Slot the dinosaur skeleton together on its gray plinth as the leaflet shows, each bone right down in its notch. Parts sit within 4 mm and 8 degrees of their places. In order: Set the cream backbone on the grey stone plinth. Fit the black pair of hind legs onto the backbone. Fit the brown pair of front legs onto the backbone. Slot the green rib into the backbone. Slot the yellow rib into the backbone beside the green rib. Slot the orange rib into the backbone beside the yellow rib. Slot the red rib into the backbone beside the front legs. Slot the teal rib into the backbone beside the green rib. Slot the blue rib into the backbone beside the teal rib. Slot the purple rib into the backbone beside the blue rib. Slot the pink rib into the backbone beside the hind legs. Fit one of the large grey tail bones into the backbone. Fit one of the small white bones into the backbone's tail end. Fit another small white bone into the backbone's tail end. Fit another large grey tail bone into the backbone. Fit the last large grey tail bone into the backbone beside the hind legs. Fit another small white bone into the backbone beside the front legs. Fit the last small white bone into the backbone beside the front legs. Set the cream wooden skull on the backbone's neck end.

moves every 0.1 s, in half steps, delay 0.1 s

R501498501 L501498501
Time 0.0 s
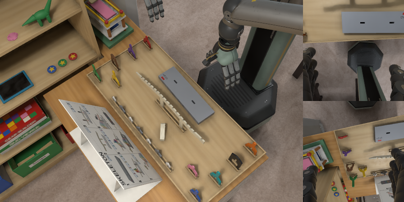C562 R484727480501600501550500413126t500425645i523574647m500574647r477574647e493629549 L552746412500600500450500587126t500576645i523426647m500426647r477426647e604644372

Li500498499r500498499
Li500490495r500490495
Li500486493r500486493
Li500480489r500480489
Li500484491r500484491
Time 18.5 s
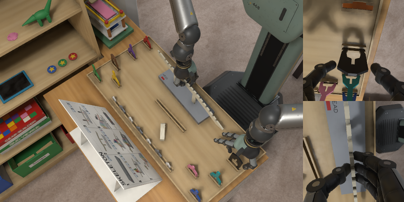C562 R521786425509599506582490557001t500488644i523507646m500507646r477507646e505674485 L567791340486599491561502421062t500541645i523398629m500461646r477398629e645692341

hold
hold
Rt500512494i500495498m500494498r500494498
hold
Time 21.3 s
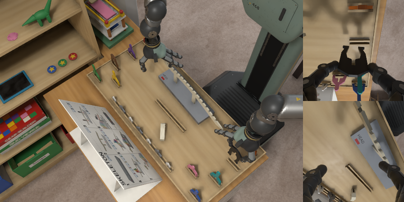C562 R490777441508599493600492505094t500442645i523603629m500554647r477599632e496677513 L565779345484598493549502413050t500534645i523399630m500467646r477399630e646689342

R399498555494566505500i500499500m500499500r500504497 L465444580500566500500i500506505r500506505
R400502554495566506500t500500499 L464458578502566499500t500486497i500506505m500521495r500506505
R400502554496564508500t500503500m500501500 L463464576502564499500i500507505r500507505
R399504555496562508500t500506500i500502499m500493500r500501499 L463470576500562500500i500507504r500507504e445472520
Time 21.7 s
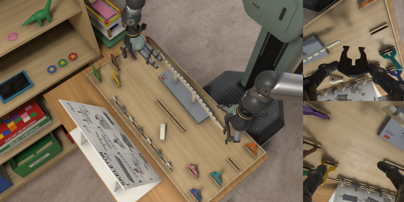C562 R467778452500599487590495457091t500442645i523599632m500551647r477601630e493683527 L556767362483599502502502400049t500534645i523406636m500468646r477406636e640682344

R396508555496560508500t500502500i500504496m500501500r500501499 L463474579500564500500i500507504r500507504e444470523
R409512549498548507500t500502500m500502500e493530508 L465478580500564500500i500507504r500507504e443476524
R428514540499536506500m500504500 L462480582501564502500i500507504r500507504e437480526
R452518527500520503500 L460482586501564502500e430476534
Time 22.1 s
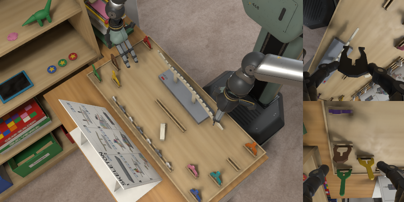C562 R445780463490599487566497425088t500446645i523602630m500551647r477603629e492688532 L548762379486599509454501411049t500534645i523414641m500468646r477414641e628675349

R474516512 L460488589502560499500i500507503r500506503e424484536
R491510505500500503500 L460494586500552500500e423500534
R500502503 L466502577501540502500e433506531
L481512550501520502500
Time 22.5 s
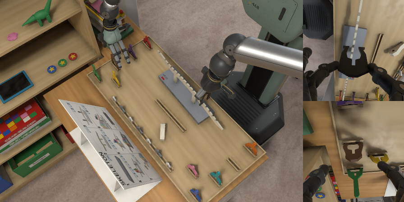C562 R440784466488599488561497421088t500446645i523602629m500552647r477603629e492691532 L538760398491599514421502438049t500534645i523421644m500468646r477420644e612672356

L492516526
L499512508
hold
hold
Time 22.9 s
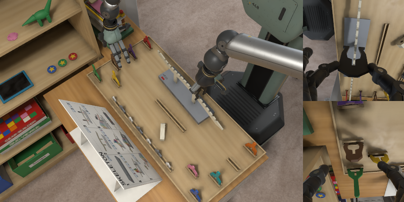C562 R440783466488598488561498421088t500446645i523603629m500552647r477603629e492691532 L535763403492599515418502443049t500534645i523422644m500468646r477421644e606673359

hold
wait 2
R505498496 L506500498
hold
L505498496
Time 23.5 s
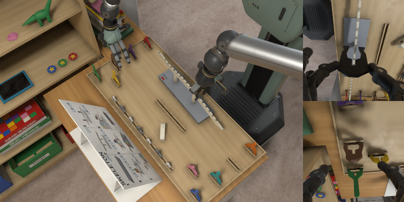C562 R440784466488598487561498421088t500446645i523603629m500552647r477603629e492691532 L536763403491598515418502442049t500534645i523422644m500468646r477421644e606674359

L503498498
hold
hold
L502504499
L499510496
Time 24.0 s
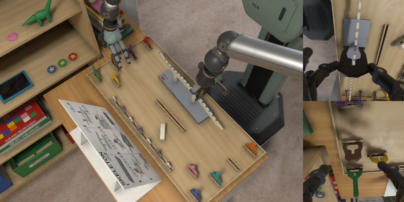C562 R440784466488598488561498421088t500446645i523603629m500552647r477603629e492691532 L536763402491598515418502442049t500534645i523422644m500468646r477421644e606674359

L499530496
L502556499500502503500
L503562500
L503548500
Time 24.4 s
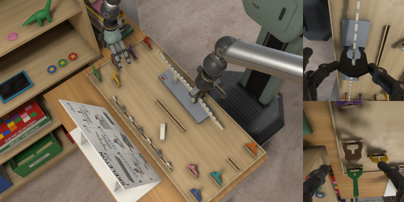C562 R440784466488598487561498421088t500446645i523603629m500552647r477603629e492691532 L535770402491598515418501443049t500534645i523422644m500468646r477421644e605678358

L503526500
L503508500
hold
hold
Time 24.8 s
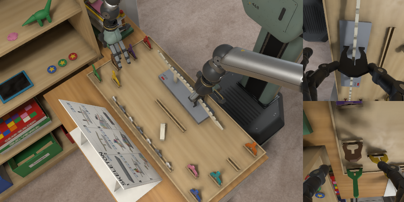C562 R440784466488598488561498421088t500446645i523603629m500552647r477603629e492691532 L535777402490598515418501443049t500534645i523422644m500468646r477421644e603682357

Rt500502500
R504500499t500505500m500496500 L504502499500500503500
R504504499t500506500m500495500 L504504499498500504500
R506506501t500504500 L504506499497500502500
R506506501m500495500 L503508500
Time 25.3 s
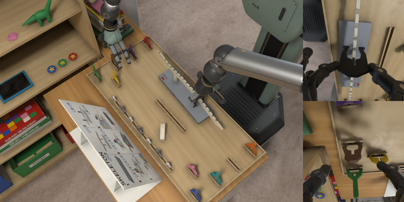C562 R440784465488598488561498421082t500449645i523603629m500549647r477603629e492691532 L535778402489598514418499443049t500534645i523422644m500468646r477421644e604682356

R506508501502502499500t500502500m500495500 L503510500
R504508499m500495500 L503510500
R504508499t500503500m500495500 L502510499e494500505
R504506502t500503500m500495500 L502510499e494500505
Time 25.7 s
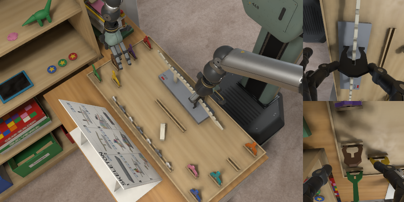C562 R441786466488599488561498421075t500452645i523603629m500544647r477603629e491692531 L535780402489599513418498443049t500534645i523422644m500468646r477421644e603683356

R505506504t500504500m500495500 L503508500e496506501
R504508502m500495500 L504510502
R503508500t500503500m500495500 L503510500
R502508499t500504500m500495500 L502510499
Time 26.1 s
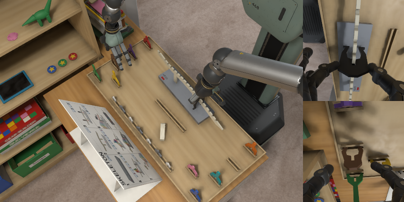C562 R441788466488599488561498421066t500455645i523603629m500538647r477603629e491693531 L535783402489599513418498443049t500534645i523422644m500468646r477421644e602684357

R503506498t500505500m500495500 L503510500
R504506499m500495500 L503510500
R503506500t500505500m500495500 L503506500
R503508500t500505500m500495500 L503502500
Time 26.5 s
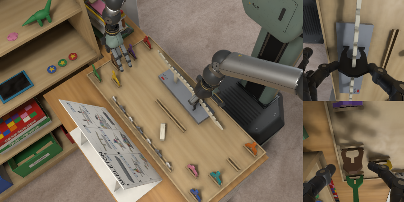C562 R441791466488599488561498421056t500459645i523603629m500533647r477603629e491694531 L535785402489599513418498443049t500534645i523422644m500468646r477421644e601685357

R503506500t500505500m500495500
Rt500505500m500495500
Rt500505500m500495500
Rt500505500m500495500
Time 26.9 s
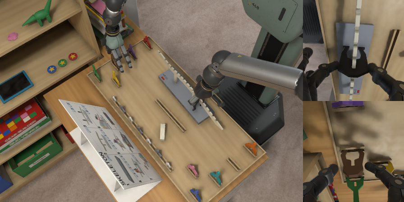C562 R441792466488599488561498421046t500464645i523603629m500527647r477603629e491695531 L535786402489599513418498443049t500534645i523422644m500468646r477421644e601686357

Rt500505500m500495500
Rt500505500m500495500
Rt500505500m500495500
Rt500506500m500495500
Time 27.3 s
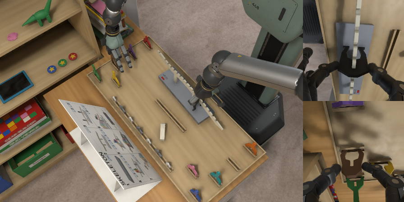C562 R441792466488599488561498421036t500469645i523603629m500522647r477603629e491695531 L535786402489599513418498443049t500534645i523422644m500468646r477421644e601686357

R503496500t500503499i500500501m500496498 Lt500488498m500518496r500501501
R506478498t500507498i500498502m500488496r500496503 L503500498501500502500t500495500m500508499r500501500
R512454496500498500500t500511496i500494505m500481492r500494505 Lt500501500m500500501r500500499
R536432488500480500500t500513496i500494505m500480492r500494505 L504498499501500502500m500499500r500499500
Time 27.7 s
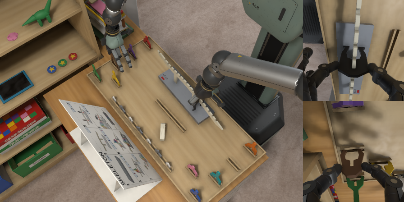C562 R441791466488599488561498421032t500471645i523603629m500521647r477602630e491695531 L535786402489598513418498443049t500534645i523422644m500468646r477421645e602686356

R564424481500460500500t500513496i500494505m500479492r500494505 Lt500501500r500499500
R579428477500446500500i500494505r500494505e513458517 Lm500499500
R585440475500440500500i500493505r500493505 Lt500502500i500497499m500498500r500498499
R586450474500436500500i500493505r500493504 L503480498t500506500i500492496m500494500r500493496
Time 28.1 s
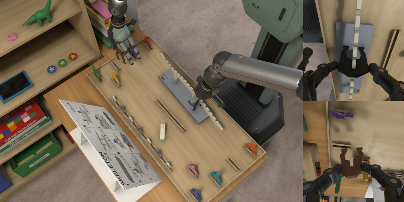C562 R452776462491599485579498439030t500471645i523596635m500520646r477595636e493687536 L535785402488598514418498443053t500536645i523422644m500466647r477421644e602686356

R582456475502438499500i500493504r500493504 L508458494499498498500t500508500i500487493m500493500r500486492
R582460475502438499500i500493504r500493504 L529448475498480497500t500506500i500486492m500495500r500484490
R585464473500438500500i500493504r500493504 L553454451498460497500i500488492r500485490
R586466471500438500500i500493504r500493504e506474485 L567468439500446497500i500490493r500490492
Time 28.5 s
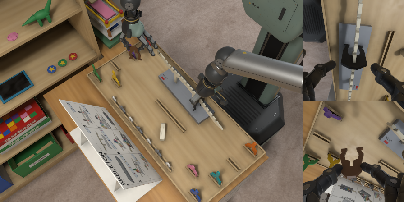C562 R470766457499599483598498482030t500471645i523587640m500520646r477587641e496681538 L538778400488599512422498438065t500542645i523411639m500460647r477409638e606682355

R588470470500438500500e507470480 L571482435500438497500i500492494r500493495
R592474469500438500500i500495502r500496502 L568494438499436496500
R596480471500440497500 L562498440501436494500i500496497e565502480
R589494475500450497500 L560500444501436494500r500499499
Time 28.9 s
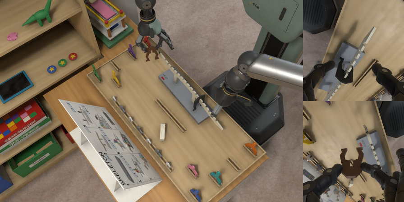C562 R490760451506599484596499529030t500471645i523580644m500520646r477580644e497675535 L552774386486599506456500410066t500543645i523400631m500459647r477398630e624682347

R577508476499460498500 L559502445501436494500
R553520484499476498500 L560506444502436496500
R527528492 L562510442502434496500
R509520498500500500500 L563512441502434496500
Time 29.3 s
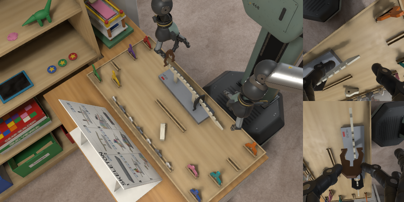C562 R506761446512598487582498557030t500471645i523578645m500520646r477579645e497674529 L565775373487599502503502400066t500543645i523398629m500459647r477398629e639684344

L565514440502436496500e565522493
R502500503 L566520442503442498500e568524496
L561524445502450499500
L546526457502468499500
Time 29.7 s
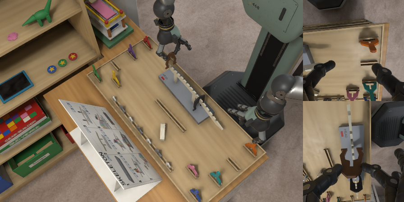C562 R507764446512598487582498557030t500471645i523578645m500520646r477579645e496675528 L579779361490599499549504413066t500543645i523398629m500459647r477398629e655690342

L526526475
L511516491
L504504499
hold
